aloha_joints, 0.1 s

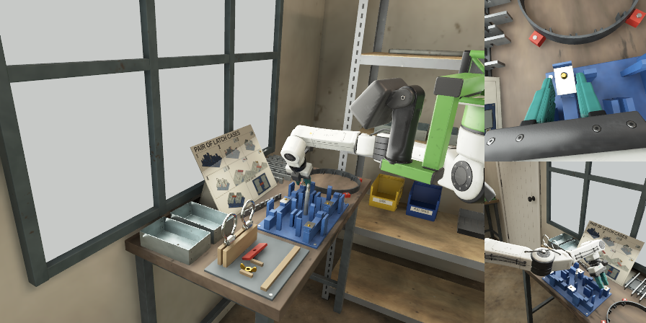R joints 41 81 -88 54 -136 86 91, 982 -249 65, 16 -59 -79, -96 -27 0, 33. Torso joints 373. Base. Camera 185 841 630, 69 -64 -34, -67 -74 2
[0.708, 1.412, -1.534, 0.947, -2.378, 1.503, 1.585, 0.35, 0.373, 0.000, 0.000, 0.000]

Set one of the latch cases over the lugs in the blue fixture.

[0.709, 1.415, -1.534, 0.956, -2.376, 1.510, 1.588, 0.45, 0.373, 0.000, 0.000, 0.000]
